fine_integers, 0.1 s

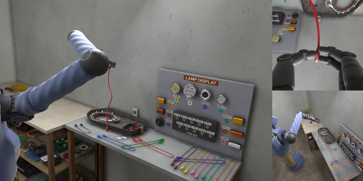R 400 -755 522, 55 -64 -54, 76 65 0, 4, tips 0 -15 159, 15 11 161, -15 13 161. Base. Camera -1272 -596 832, 94 -19 -28, -19 -98 4
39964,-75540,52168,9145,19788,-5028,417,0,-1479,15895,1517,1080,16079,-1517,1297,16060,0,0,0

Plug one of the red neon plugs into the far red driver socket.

42387,-73619,51654,8889,19760,-4892,0,0,381,14672,1517,-534,15067,-1517,-319,15141,4,-1,6
